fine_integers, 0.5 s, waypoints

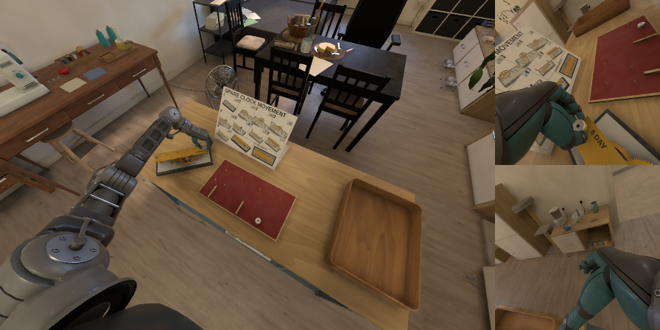R 254 -553 292, 78 25 -57, 9 -95 -29, 96, tips 15 -12 123, 21 106 124, 4 106 125, -13 107 122. L 513 541 91, 0 0 -100, -60 80 0, 18, tips 16 -30 124, 24 -62 125, 6 -64 125, -10 -43 56. Base. Head 36 59. Camera 215 40 787, 42 31 -85, 59 -81 0
25416,-55308,29238,-25461,632,-12537,9600,1493,-1202,12307,2112,10564,12424,394,10633,12533,-1255,10668,12163,51304,54098,9073,9885,-29815,27,1763,1619,-3017,12377,2378,-6201,12483,592,-6358,12509,-998,-4290,5564,0,0,0,6289,10241

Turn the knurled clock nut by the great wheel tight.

25446,-55313,29260,-25457,630,-12540,9600,1492,-1200,12307,2112,10562,12425,393,10631,12533,-1256,10666,12164,51473,54110,9151,5913,-30807,34,293,1435,-4466,11929,2262,-5636,12297,557,-5574,12227,-996,-4294,5555,1,1,0,6276,10241
